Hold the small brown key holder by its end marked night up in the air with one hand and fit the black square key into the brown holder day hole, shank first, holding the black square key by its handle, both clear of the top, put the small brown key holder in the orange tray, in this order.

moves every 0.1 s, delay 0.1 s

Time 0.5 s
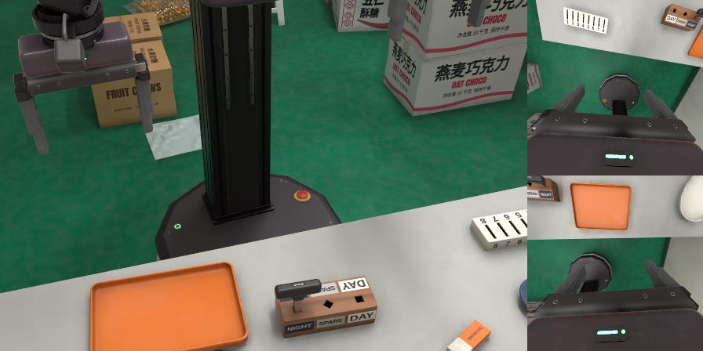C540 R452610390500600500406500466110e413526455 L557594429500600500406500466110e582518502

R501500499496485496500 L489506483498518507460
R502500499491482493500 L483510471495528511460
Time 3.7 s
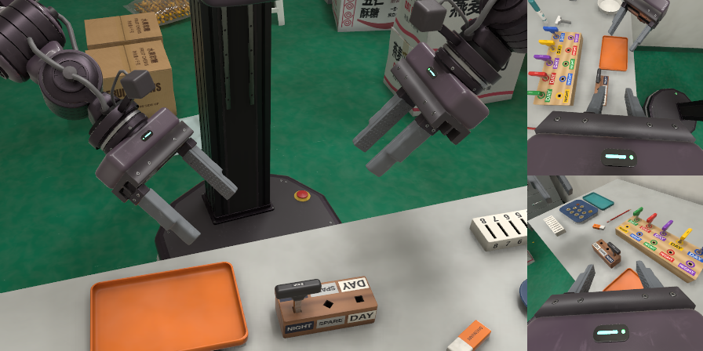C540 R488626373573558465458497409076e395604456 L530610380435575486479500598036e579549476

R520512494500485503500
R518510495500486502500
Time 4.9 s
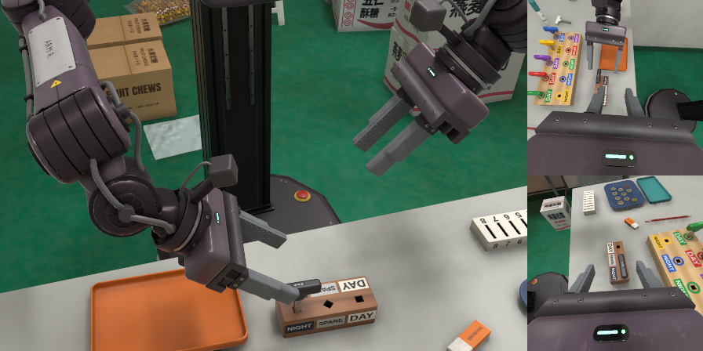C540 R508640365578562512515500401076e435586429 L530610381435575486479500598036e579549476

R502498500499497500500e530490499
Re515497500
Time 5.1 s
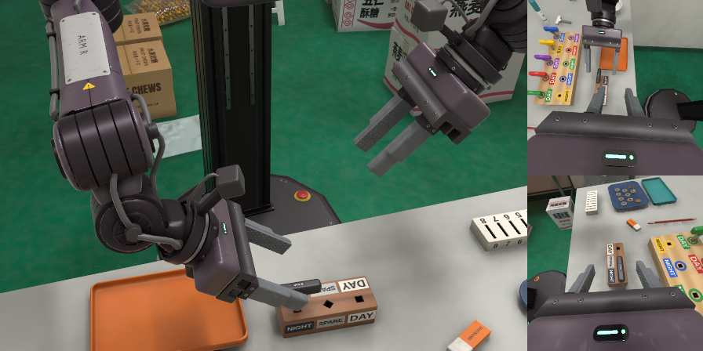C540 R510640364578561515519500402076e445581428 L530610380435574486479500598036e579549476

hold
hold
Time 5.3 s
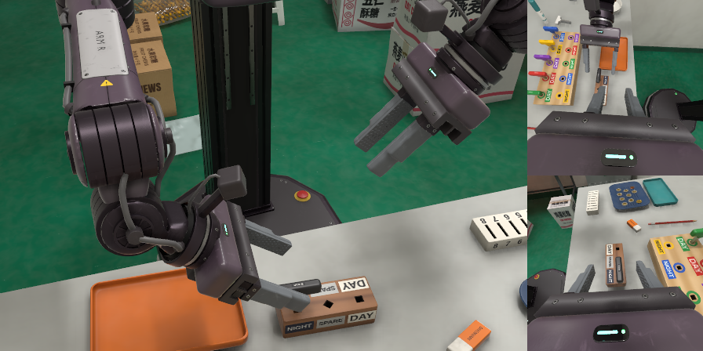C540 R510640363577561516520500402076e448580428 L530610381435574486479500598036e579549476

hold
hold
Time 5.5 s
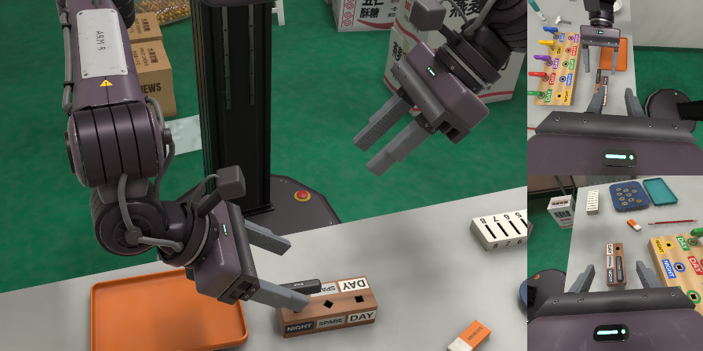C540 R510640363577561516520500402076e448580428 L530610381435575486479500598036e579549476

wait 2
L501499503
L502499504
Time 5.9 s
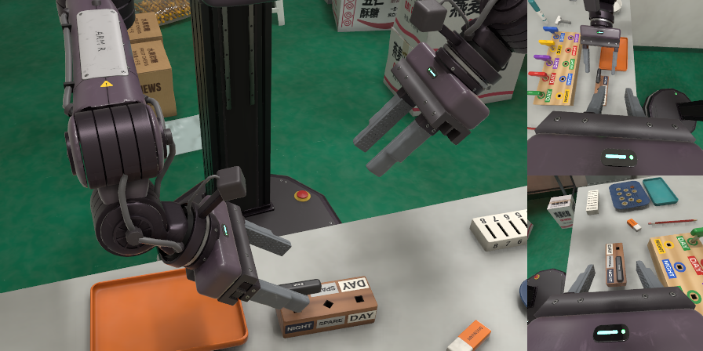C540 R510640363577561516520500402076e448580428 L530610381435574486479500598036e579549476

hold
hold
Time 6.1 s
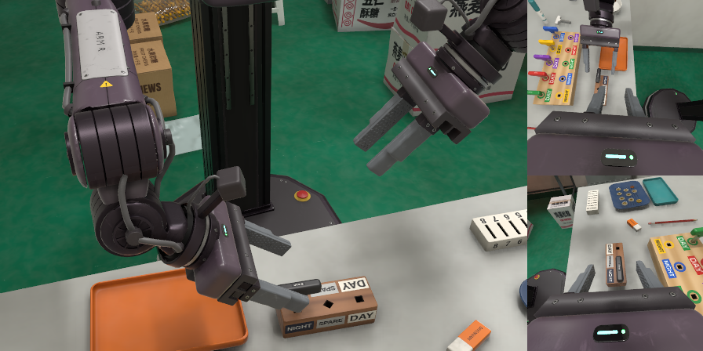C540 R510640363577561516520500402076e448580428 L530610381435574486479500598036e580549477

hold
R501505505500500500492e498504500
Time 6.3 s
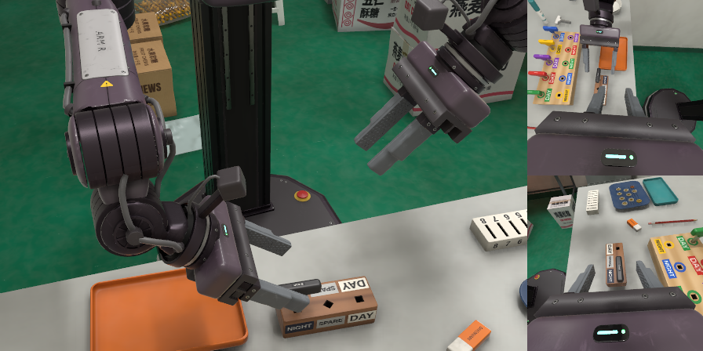C540 R510640363577561516520500402076e448580428 L530610381435574486479500598036e580549477

R502512505e495507500 L500499502
R502523506e500512500
